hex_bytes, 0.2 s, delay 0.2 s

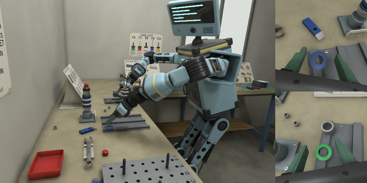R -133 401 1359, -57 70 -42, -59 0 81, 61. L -133 402 896, -70 71 8, 12 0 99, 64. Base. Camera 463, 1 26 97, 100 -4 0

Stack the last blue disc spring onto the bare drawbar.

8008008008008008007207908078728008008006A9800800800
